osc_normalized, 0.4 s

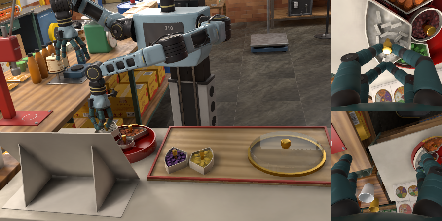R 351 -320 330, 0 0 -100, 0 100 0, 112, tips 19 -66 131, 19 66 131, -19 66 131, -19 -66 131. L 484 -123 97, 12 -3 -99, 24 97 0, 9, tips 18 14 129, 19 -12 130, -19 -5 130, -19 4 130. Base. Camera 1523 803 751, -78 -47 -42, -46 88 -12

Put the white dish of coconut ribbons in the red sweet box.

[0.000, 0.000, 0.000, 0.000, 0.000, 0.000, -1.00, 0.000, 0.000, 0.000, 0.000, 0.000, 0.000, 0.000, 0.000, 0.000, 0.000, 0.000, 0.000, -0.009, 0.002, -0.039, 0.002, 0.001, 0.028, 1.00, 0.006, 0.000, 0.000, 0.000, 0.007, -0.007, 0.000, 0.000, 0.000, 0.000, 0.000, 0.000, 0.000, 0.000, 0.000]
